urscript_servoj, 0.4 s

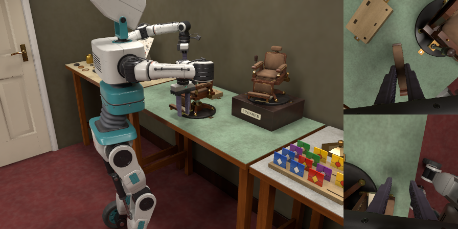R joints 94 45 -102 130 -94 80 -17, 325 -151 66, 0 1 -100, -98 -21 0, 40. L joints 101 35 -88 91 99 -99 29, 490 165 202, 1 1 -100, -47 -88 -1, 19. Torso joints 387. Base. Camera -349 -1596 753, 35 85 -40, 92 -40 -4
servoj([1.6414, 0.7815, -1.7887, 2.2763, -1.6388, 1.4045, -0.2888]) # right
rq_move(175) # right
servoj([1.7620, 0.6056, -1.5279, 1.5864, 1.7230, -1.7215, 0.5061]) # left
rq_move(218) # left
set_torso([0.387])
set_base([0.000, 0.000, 0.0000])

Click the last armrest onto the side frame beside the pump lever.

servoj([1.6401, 0.7806, -1.7904, 2.2761, -1.6422, 1.4041, -0.2873]) # right
servoj([1.8700, 0.4245, -1.4989, 1.5312, 1.8396, -1.7717, 1.0466]) # left
rq_move(255) # left
set_base([0.000, 0.000, -0.0001])
